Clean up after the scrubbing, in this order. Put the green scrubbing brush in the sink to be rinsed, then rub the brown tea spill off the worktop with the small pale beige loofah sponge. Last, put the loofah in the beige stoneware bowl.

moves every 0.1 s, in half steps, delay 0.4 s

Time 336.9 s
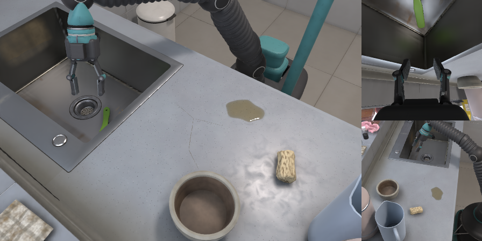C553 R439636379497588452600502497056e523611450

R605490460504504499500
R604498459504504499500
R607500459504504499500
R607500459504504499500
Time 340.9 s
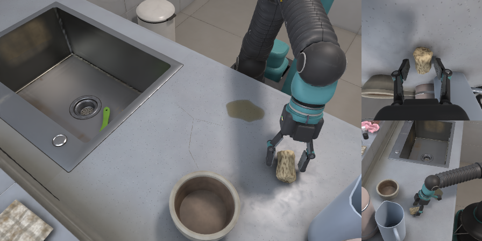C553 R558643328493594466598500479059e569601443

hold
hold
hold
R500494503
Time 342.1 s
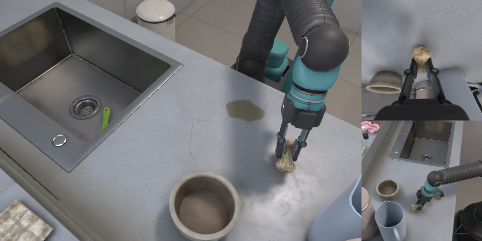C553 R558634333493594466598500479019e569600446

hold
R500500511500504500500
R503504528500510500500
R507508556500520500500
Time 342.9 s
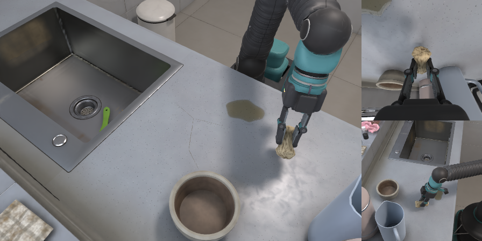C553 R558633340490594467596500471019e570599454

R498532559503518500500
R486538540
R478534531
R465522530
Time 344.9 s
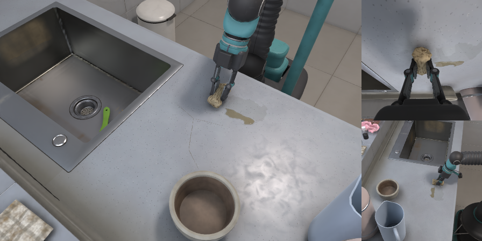C553 R525644381482594471585500447019e577597485

R557502461
R559502462
R557502464
R557502464
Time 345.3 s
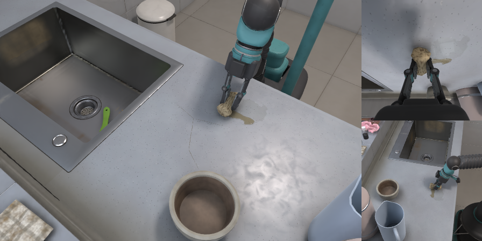C553 R535644372481594471585501447019e573597480

R556502462
R557502461
R556498462
R550478468
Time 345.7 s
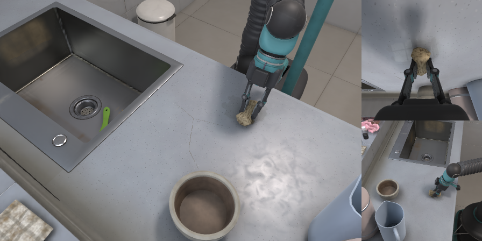C553 R546644365481594471585501447019e572597476

R543460472
R531458480499500499500
R520470486
R510484493
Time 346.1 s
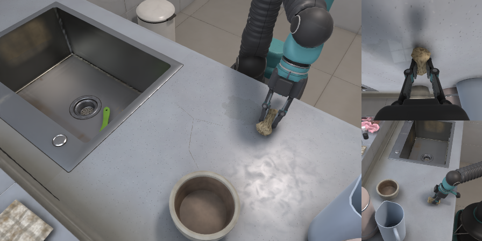C553 R556643358481594471585501447019e571597472

hold
R500498500
hold
R499498499
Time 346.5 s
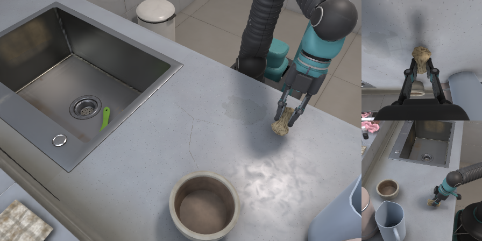C553 R562636354482594471584500446019e571597466

R491496492
R481492482499500501500
R464486465496500501500
R447478448494500503500
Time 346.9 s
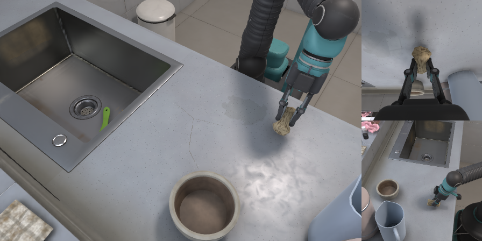C553 R562635354482594471585500447019e571597466

R434470436493500504500
R427468429492500506500
R424466429492500506500
R423468428492500506500
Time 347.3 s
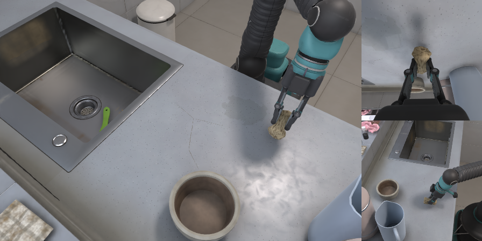C553 R557633349481593469585500447019e571597462

R424472426492498506500
R422478425492498506500
R422488425490500507500
R422498425492500506500
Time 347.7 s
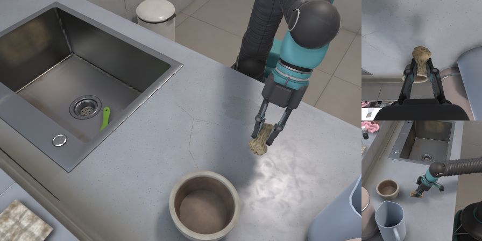C553 R541626334478591465585500447019e568600448

R427504429493500504500
R435508437
R455506454
R473506471
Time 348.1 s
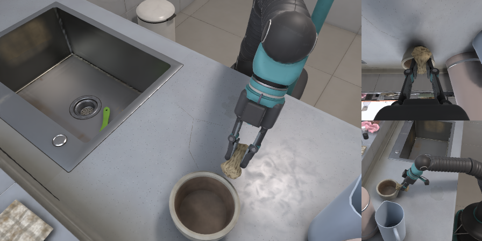C553 R523622316475588459585500447019e559609426

R489502489
hold
R500498500
hold
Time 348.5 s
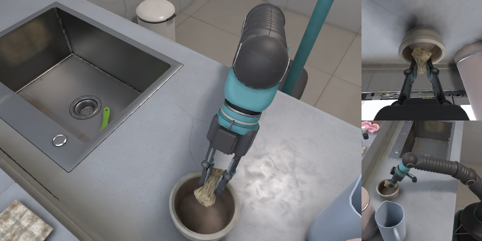C553 R513623307474587458585500447019e553617414

hold
R499510499
R497522494501500499500
R494538492506500497500
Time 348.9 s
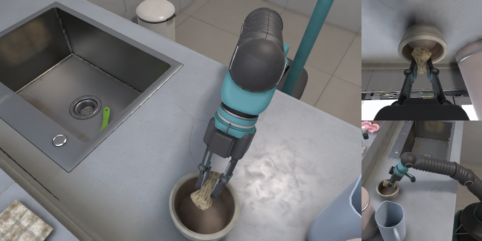C553 R512624306474587458585500447019e552619411

R494550489508500494500
R493556487508500494500
R491554489508500494500
R491542492507500496500
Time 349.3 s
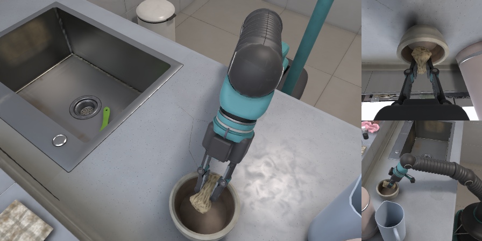C553 R512627305474587458585500447019e552619412

R496530493
R499514499501500499500
R500504500
hold
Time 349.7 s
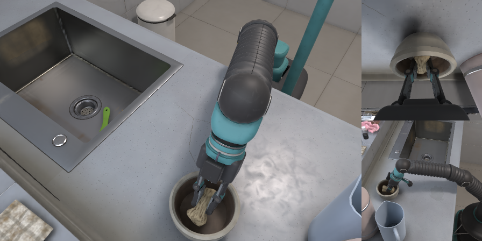C553 R510638302478591464585500447019e551622409

hold
R500500500500500500523
hold
hold
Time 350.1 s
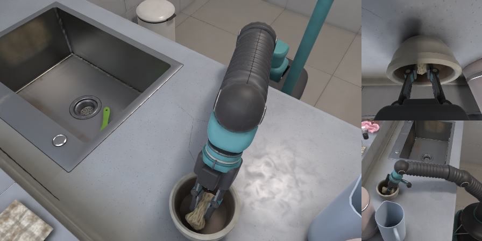C553 R510641302479591465585500447019e550623408

hold
hold
hold
R500496500
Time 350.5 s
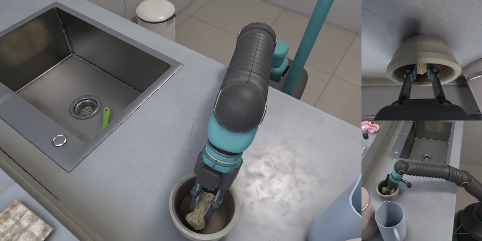C553 R510641302479591465585500447026e550623407

R500488503499500501500
R503476506497500503500
R507450513493500504500
R512428520490500507500
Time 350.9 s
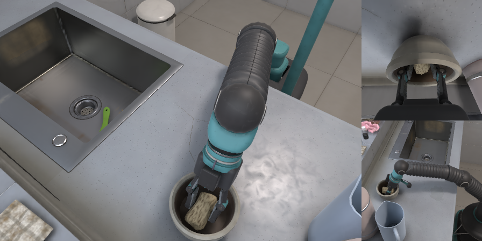C553 R510641302479591465585500447042e550623407

R518416537490500507500
R522418549492500506500
R522430560
R522448560
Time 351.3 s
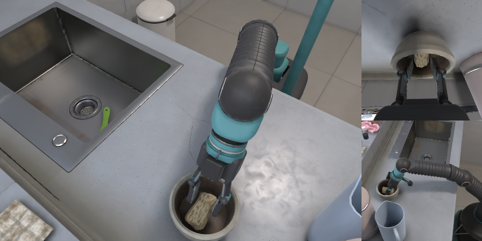C553 R511633303477589462585500447042e551622409

R518466548
R512478531
R503492514
hold
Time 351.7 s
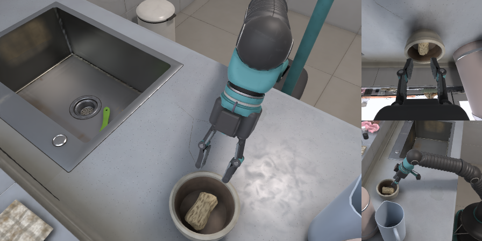C553 R515618314473587458585500447042e555614419

R500500500
hold
hold
hold
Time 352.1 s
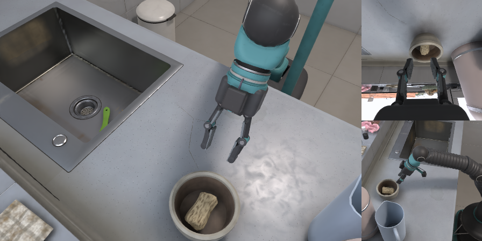C553 R517614320474587458585500447042e557609426

hold
hold
hold
hold
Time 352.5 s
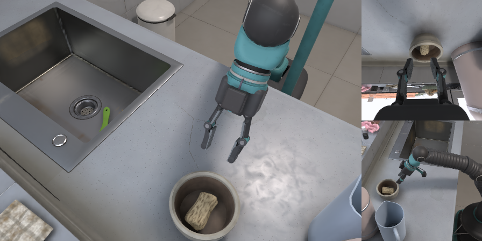C553 R517614320474587458585500447042e557609426

hold
hold
hold
hold
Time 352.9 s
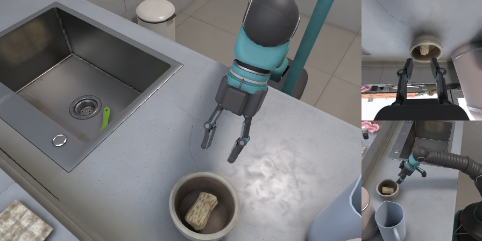C553 R517614320474587458585500447042e557609426

hold
hold
hold
hold
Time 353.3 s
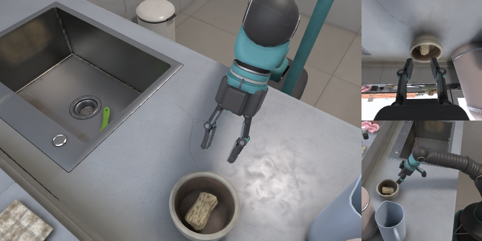C553 R517614320474587458585500447042e557609426

hold
hold
hold
hold
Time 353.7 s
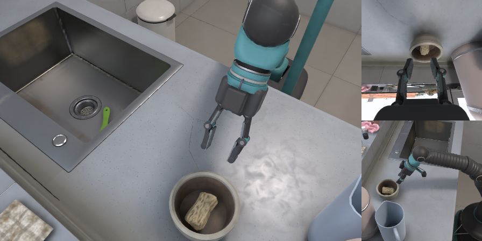C553 R517614320474587458585500447042e557609426

done
